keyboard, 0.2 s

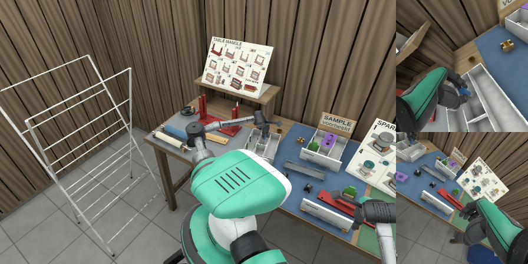R 466 769 437, 0 100 0, 61 0 79, 39, tips 15 20 124, 21 74 125, 4 74 125, -12 75 122, -28 77 109. L 322 950 1097, 4 100 0, -43 2 -90, 11, tips 14 -33 124, 24 -59 126, 6 -60 125, -10 -43 56, -22 -42 51. Base. Camera 1022, -4 63 77, 100 7 0

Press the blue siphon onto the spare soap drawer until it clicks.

L> s1 x11
